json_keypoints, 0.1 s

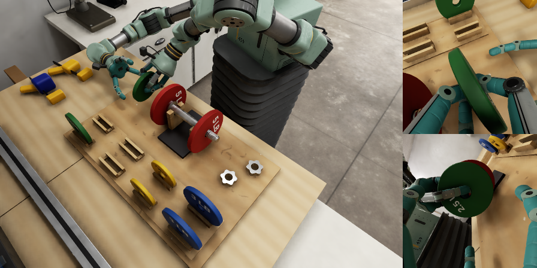R 531 -146 106, -25 97 0, 0 1 -100, 142, tips 0 -79 146, 69 40 147, -69 39 146. L 522 -61 122, 71 -6 -70, 21 -93 29, 7, tips 0 13 143, -12 6 136, 6 -6 141. Base. Camera 720 585 738, -33 -49 -81, -83 55 1
{"right": {"points": [561.3, -262.1, 105.4, 530.9, -146.4, 187.0, 531.2, -145.6, 25.0], "thumb": [0.0, -78.8, 146.3], "index": [68.5, 39.7, 146.6], "middle": [-68.6, 39.5, 146.3]}, "left": {"points": [436.7, -53.5, 206.3, 524.8, -73.4, 126.2, 519.2, -47.8, 118.3], "thumb": [0.0, 12.5, 143.5], "index": [-12.1, 6.3, 135.5], "middle": [6.2, -6.4, 141.2]}, "base": [0.0, 0.0, 0.000]}

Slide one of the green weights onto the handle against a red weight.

{"right": {"points": [560.8, -262.0, 105.4, 530.4, -146.3, 186.9, 530.6, -145.5, 25.1], "thumb": [0.0, -78.4, 146.5], "index": [68.4, 39.7, 146.0], "middle": [-68.5, 39.6, 146.7]}, "left": {"points": [416.0, -50.5, 193.6, 508.1, -81.3, 119.4, 504.3, -35.8, 110.4], "thumb": [0.0, -7.1, 131.7], "index": [-25.5, 14.3, 122.5], "middle": [24.0, 13.5, 120.3]}, "base": [-0.1, 0.0, 0.000]}
